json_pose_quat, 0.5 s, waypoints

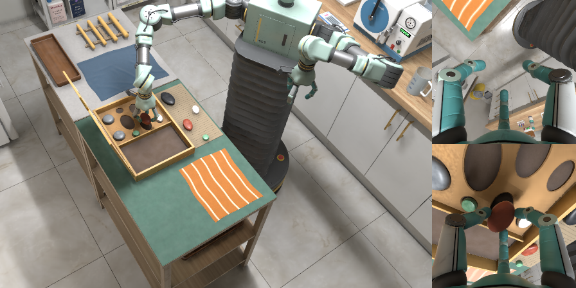R 492 -412 69, 0 1 -100, -86 52 1, 45, tips 0 -33 147, 25 14 146, -26 14 146. L 358 193 422, 0 0 -100, -64 -77 0, 73, tips 0 45 146, 39 -22 146, -39 -22 146. Base. Camera 1543 291 1604, -56 -19 -81, -42 90 9
{"right": {"position": [0.492, -0.412, 0.069], "rotation": [0.000, 0.491, -0.871, -0.004], "gripper": 0.045, "thumb": [0.000, -0.033, 0.147], "index": [0.025, 0.014, 0.146], "middle": [-0.026, 0.014, 0.146]}, "left": {"position": [0.358, 0.193, 0.422], "rotation": [0.001, -0.941, 0.338, 0.001], "gripper": 0.073, "thumb": [0.000, 0.045, 0.146], "index": [0.039, -0.022, 0.146], "middle": [-0.039, -0.022, 0.146]}, "base": [0.000, 0.000, 0.000]}

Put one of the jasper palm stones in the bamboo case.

{"right": {"position": [0.491, -0.410, 0.037], "rotation": [0.001, 0.479, -0.878, -0.004], "gripper": 0.031, "thumb": [0.000, -0.021, 0.143], "index": [0.017, 0.006, 0.143], "middle": [-0.018, 0.004, 0.142]}, "left": {"rotation": [0.000, -0.941, 0.339, 0.000], "gripper": 0.074, "thumb": [0.000, 0.045, 0.147], "index": [0.039, -0.023, 0.147], "middle": [-0.039, -0.023, 0.147]}, "base": [0.001, 0.000, -0.001]}
